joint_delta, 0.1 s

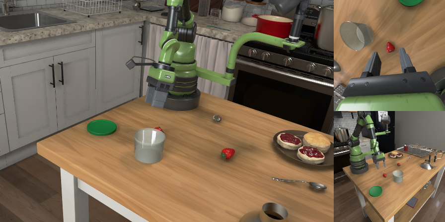R joints -21 34 137 32 -13 29, 266 83 111, 33 3 -94, -53 -83 -21, 47. Camera 1044 639 547, -75 -49 -44, -58 81 9

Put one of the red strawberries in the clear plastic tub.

R434589474587399345500
